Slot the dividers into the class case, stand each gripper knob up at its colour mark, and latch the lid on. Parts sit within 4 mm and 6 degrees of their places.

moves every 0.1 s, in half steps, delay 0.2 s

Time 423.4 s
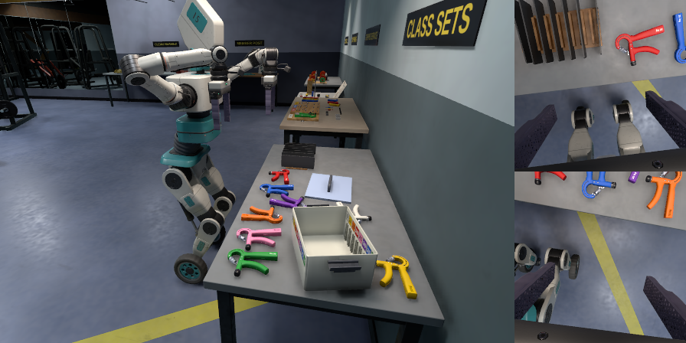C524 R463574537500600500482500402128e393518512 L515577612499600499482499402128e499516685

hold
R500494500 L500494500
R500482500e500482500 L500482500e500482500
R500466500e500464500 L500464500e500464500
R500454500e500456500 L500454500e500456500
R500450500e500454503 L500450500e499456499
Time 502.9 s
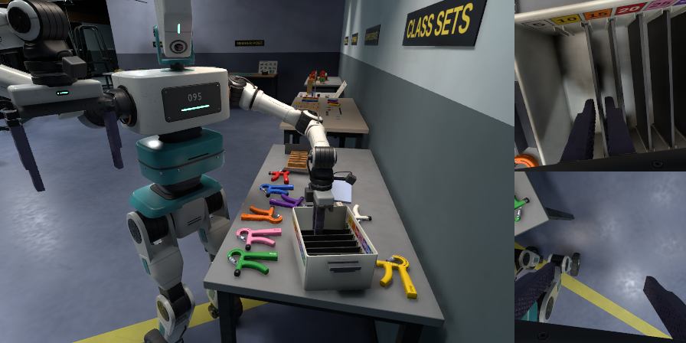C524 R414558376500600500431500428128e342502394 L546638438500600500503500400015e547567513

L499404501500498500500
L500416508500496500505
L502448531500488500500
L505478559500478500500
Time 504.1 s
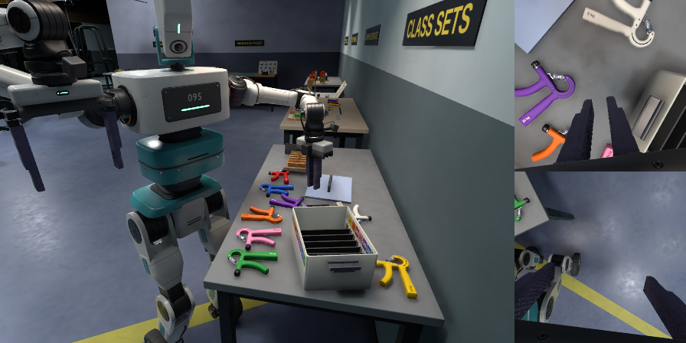C524 R414558376500600500431500428128e342502394 L549617484505600498561495421020e547553556

L508504632496450499500
L508504632496448499500
L511504632497448497500e399416571
L511504632494450497500e395426552
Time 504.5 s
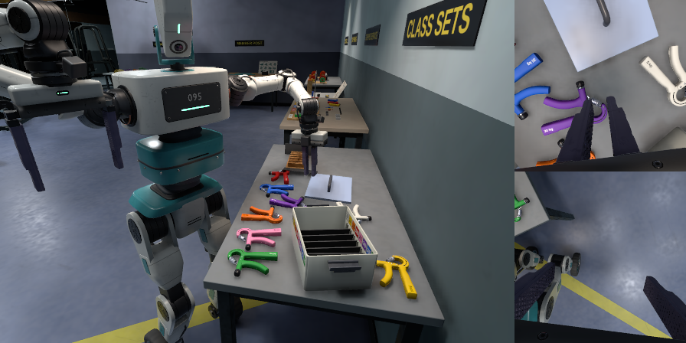C524 R414558376500600500431500428128e342502394 L551619516509600497589491456020e525531587

L511504632494450497500e396436542
L509504633494448497500
L509504630494448497500
L508504632494450497500
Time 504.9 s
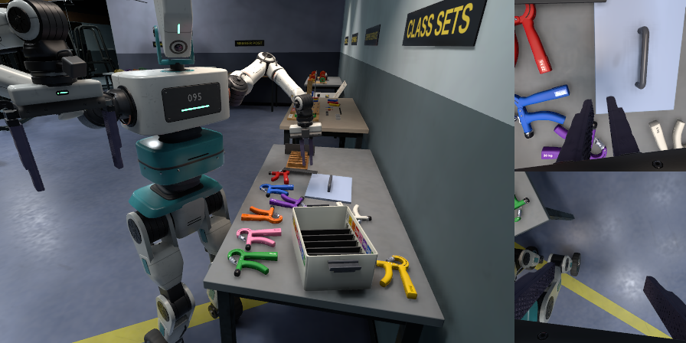C524 R414558376500600500431500428128e342502394 L553619542512599497599488489020e508519596

L509504630493450498500e436486509
L509504630493450498500e443500511
L509504630492450497500e453508509
L509504630492448497500e462514509
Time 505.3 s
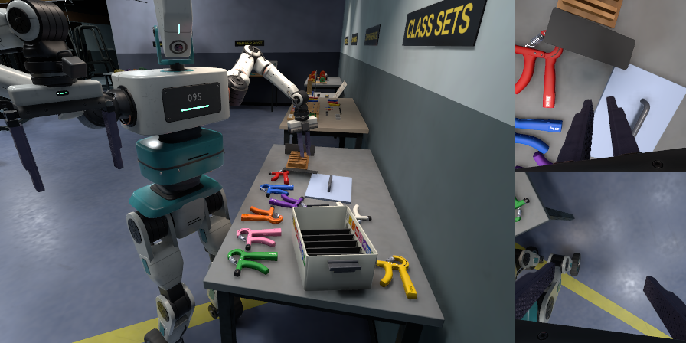C524 R414558376500600500431500428128e342502394 L556620575515599496593487533020e487512600

L508506632493448498500e476522510
L509506630493450498500e484528510
L509504630492450497500
L509504630490450498500
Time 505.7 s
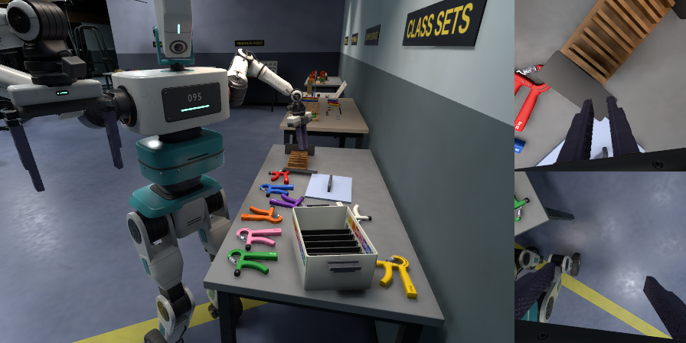C524 R414558376500600500431500428128e342502394 L558621604518598496573489568020e481518602

L509504630490450498500
L511504629492450497500
L511502620492454497500
L510502605493460498500
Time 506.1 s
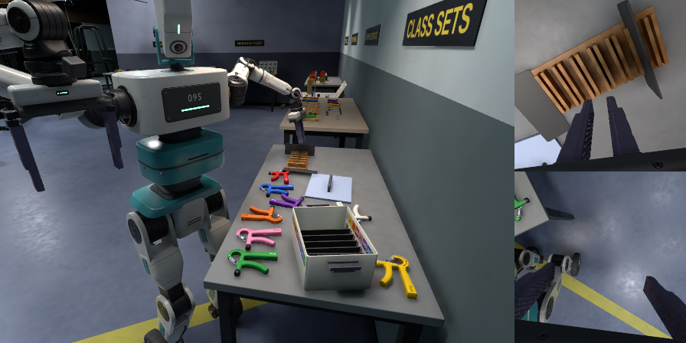C524 R414558376500600500431500428128e342502394 L560622633522597494541496591020e485527604

L506502569497474500500
L504500535500486500500
L501500516
hold
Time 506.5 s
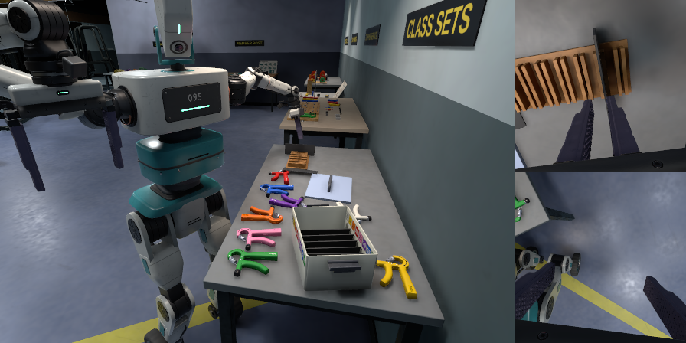C524 R414558376500600500431500428128e342502394 L561623649524597494521500598020e493535603

L501500501
hold
hold
L501502499
L503508500
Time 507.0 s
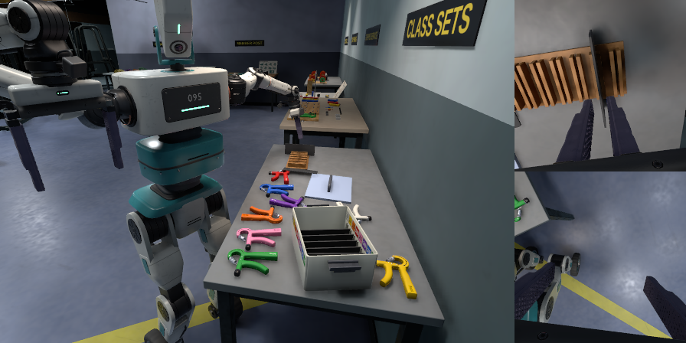C524 R414558376500600500431500428128e342502394 L561623649524597495521500598020e494536603

L506520500
L509532497
L511544497
L513550499
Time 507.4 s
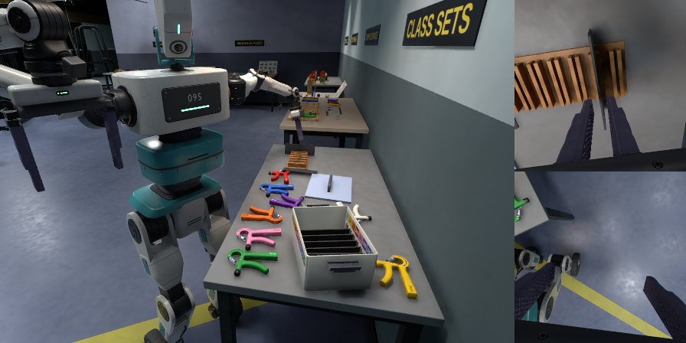C524 R414558376500600500431500428128e342502394 L563627649524597495521500598020e495538603

L513544499
L510536499
L506522500
L503510500
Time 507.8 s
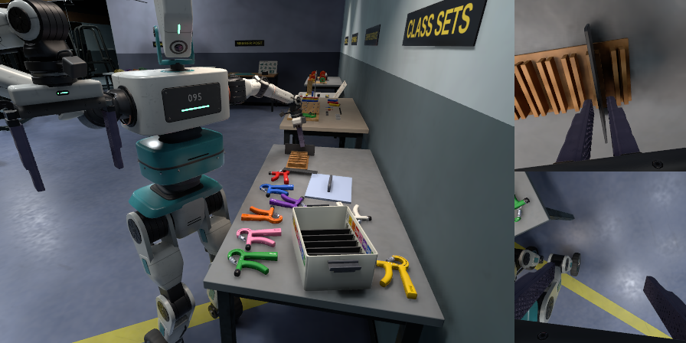C524 R414558376500600500431500428128e342502394 L565637649524597495521500598020e500546601

L500504500
hold
hold
L500500500500500500480
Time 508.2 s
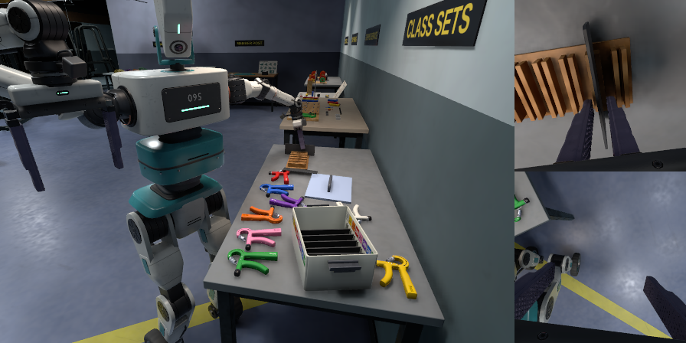C524 R414558376500600500431500428128e342502394 L565638649524597495521500598020e501547600

hold
hold
hold
hold
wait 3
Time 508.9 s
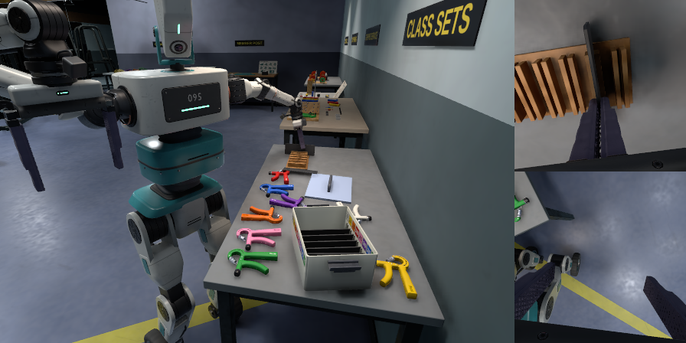C524 R414558376500600500431500428128e342502394 L565638649524597495521500598003e501547600

L500490500
L501474499
L499446499
L497424494500502500500
L495422472501512501500e460442511
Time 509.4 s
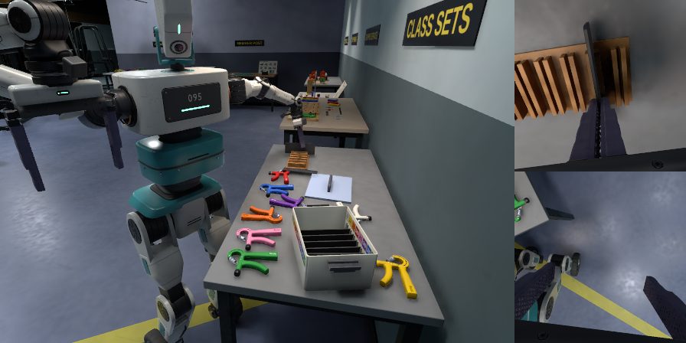C524 R414558376500600500431500428128e342502394 L566634649524597495521500598003e499542602

L494434445504522501500e450434509
L493458415507534504500e449434502
L490480390508544506500
L490492375508550506500
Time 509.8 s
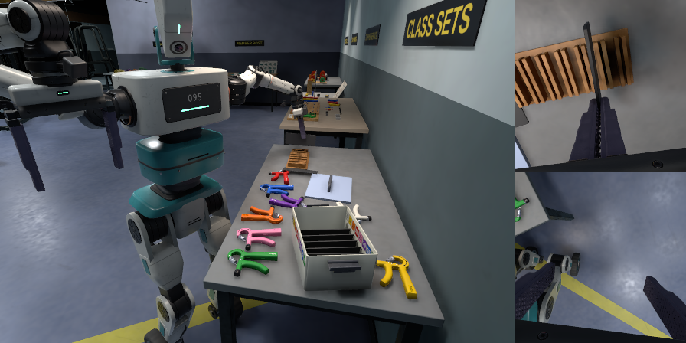C524 R414558376500600500431500428128e342502394 L564618640522598496532497595003e489527603

L488494373507552507500
L486494371507552507500
L486494371504552507500e500472492
L486492371504552507500e507482493
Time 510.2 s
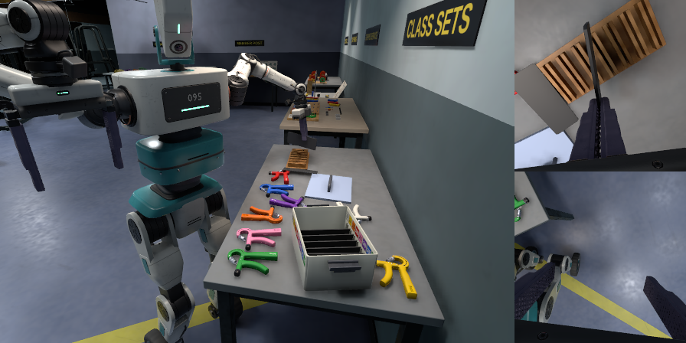C524 R414558376500600500431500428128e342502394 L562616617516599497562492578003e485519602

L488492373504552507500
L488492373504552507500
L488494373503552509500
L488494373501550507500
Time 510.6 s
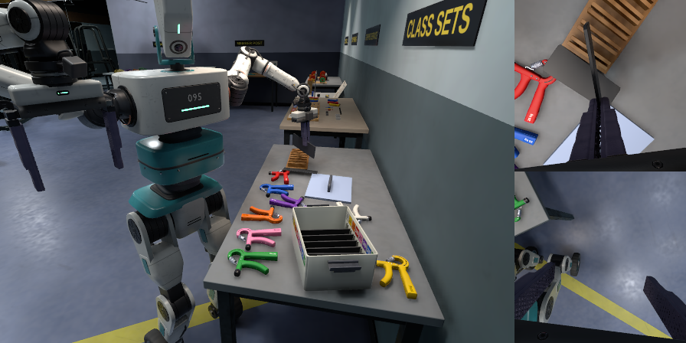C524 R414558376500600500431500428128e342502394 L559614585509600497590493543003e489512599

L489492374501550507500e554518492
L489492374501552507500e564528491
L489492374498552507500e572536485
L488492373498552507500
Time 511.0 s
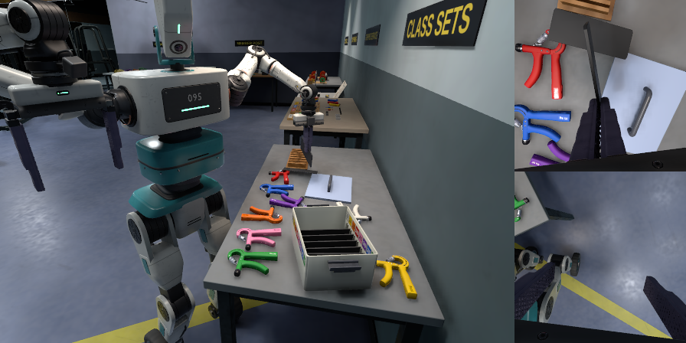C524 R414558376500600500431500428128e342502394 L556613560503600497600497510003e498513598

L488492373498552507500
L488492375497552508500
L489492374497550508500
L489492374496550507500
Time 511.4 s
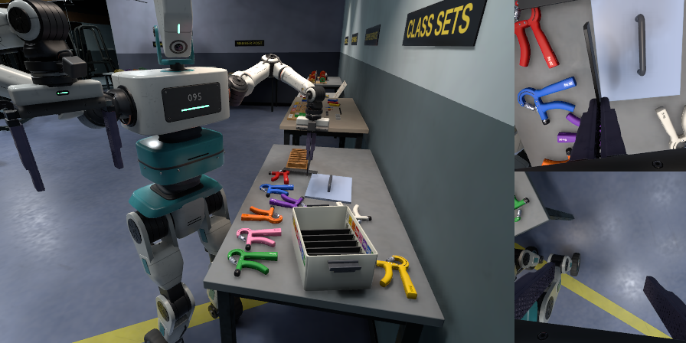C524 R414558376500600500431500428128e342502394 L554611531496600498595503469003e516523592

L488492373496552507500
L488490373494552506500
L488490373493550507500
L488492373491550508500e556556373
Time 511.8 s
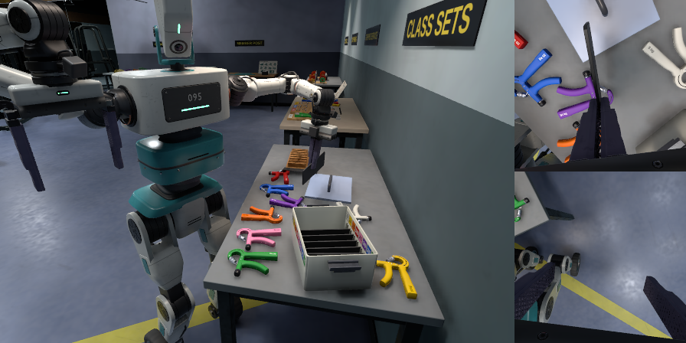C524 R414558376500600500431500428128e342502394 L551609500488599498572507431003e541547570

L486492371491552508500
L488492373491552506500
L486492374490550507500
L487492384489544505500e513490390
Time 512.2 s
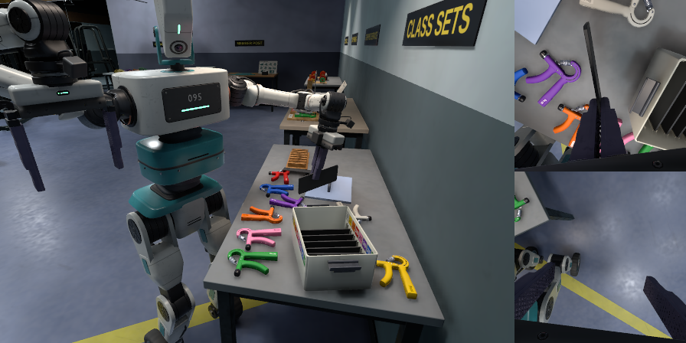C524 R414558376500600500431500428128e342502394 L548607472481598499539507408003e551557541

L490494404490538504500
L494494436491526503500
L496498467496512501500
L500498489497504500500
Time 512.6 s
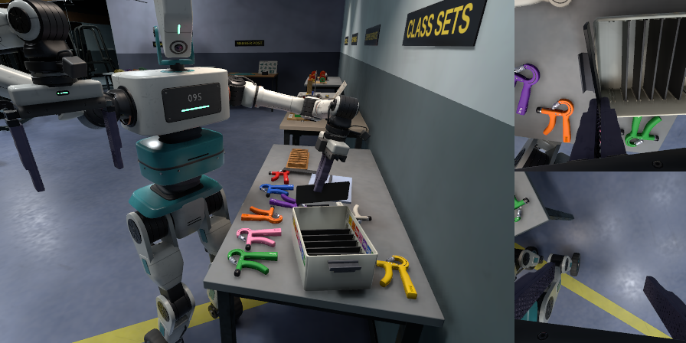C524 R414558376500600500431500428128e342502394 L546606450477597500509502400003e552556523

L500500497
hold
hold
L501502501
